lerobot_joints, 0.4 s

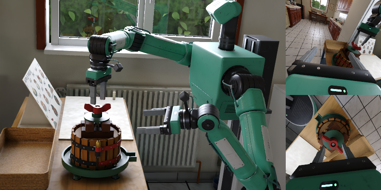R joints 106 -11 -95 49 -73 94 -80, 650 158 302, 0 0 -100, 65 76 0, 58. L joints 4 41 31 127 -105 64 -5, 539 417 313, 88 -42 -20, -40 -91 13, 110. Torso joints 590. Base. Camera 889 1539 801, -27 -91 -32, -96 26 7
{"right_j1.pos": 106.3, "right_j2.pos": -10.9, "right_j3.pos": -94.9, "right_j4.pos": 49.0, "right_j5.pos": -72.7, "right_j6.pos": 94.2, "right_j7.pos": -79.7, "right_grip.pos": 53, "left_j1.pos": 3.9, "left_j2.pos": 41.3, "left_j3.pos": 31.0, "left_j4.pos": 127.4, "left_j5.pos": -105.0, "left_j6.pos": 63.6, "left_j7.pos": -4.8, "left_grip.pos": 100, "t1.pos": 589.7, "forward.pos": 0.0, "left.pos": 0.0, "turn_left.pos": 0.0}

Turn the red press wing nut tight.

{"right_j1.pos": 104.2, "right_j2.pos": -10.4, "right_j3.pos": -95.9, "right_j4.pos": 50.5, "right_j5.pos": -73.9, "right_j6.pos": 92.0, "right_j7.pos": -78.9, "right_grip.pos": 53, "left_j1.pos": 3.9, "left_j2.pos": 41.3, "left_j3.pos": 31.0, "left_j4.pos": 127.4, "left_j5.pos": -105.0, "left_j6.pos": 63.6, "left_j7.pos": -4.8, "left_grip.pos": 100, "t1.pos": 589.7, "forward.pos": 0.0, "left.pos": 0.1, "turn_left.pos": 0.0}
